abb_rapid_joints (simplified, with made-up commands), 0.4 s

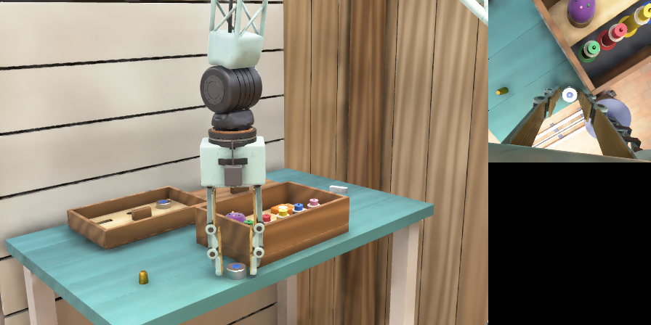R joints 43 43 127 0 10 46, 471 -414 33, 0 0 -100, -100 -1 0, 53. Torso joints 178. Base. Camera 442 604 484, 1 -97 -24, -100 0 -2
MoveAbsJ [43.2,43.4,126.7,0.5,9.9,45.5], v10, fine, tool0;
g_MoveTo 53.4;
Set_torso [178.0];
Set_base [0.0,0.0,0.0];

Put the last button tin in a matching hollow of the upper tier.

g_MoveTo 13.4;
Set_base [0.1,0.1,0.0];
